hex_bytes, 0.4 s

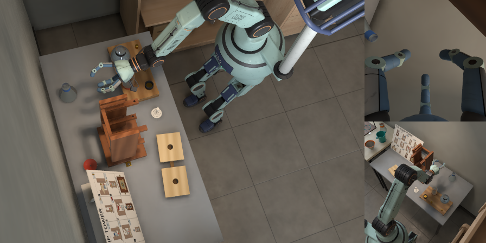R -107 1642 707, -87 28 -40, -20 -95 -24, 60, tips 0 -38 147, 32 19 146, -32 19 146. Base. Camera 1945, 13 94 32, 99 -14 0

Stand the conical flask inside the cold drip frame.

7306B89507996D2B5D93C800800800800800800800800800800800800
